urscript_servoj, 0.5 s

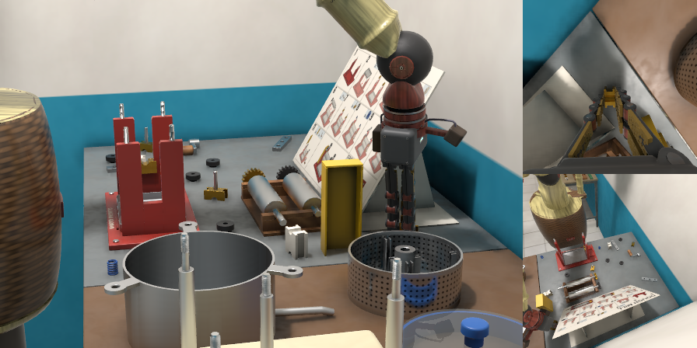R joints 23 51 23 62 13 42 -171, 725 -246 30, 10 12 -99, -66 -74 -16, 21. Torso joints 265. Camera 126 -1412 523, 28 91 -30, 95 -30 -1
servoj([0.3985, 0.8896, 0.4073, 1.0770, 0.2284, 0.7298, -2.9791])
rq_move(215)
set_torso([0.265])

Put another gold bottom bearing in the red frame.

servoj([0.3987, 0.8294, 0.4009, 1.1076, 0.2215, 0.7635, -2.9692])
rq_move(234)
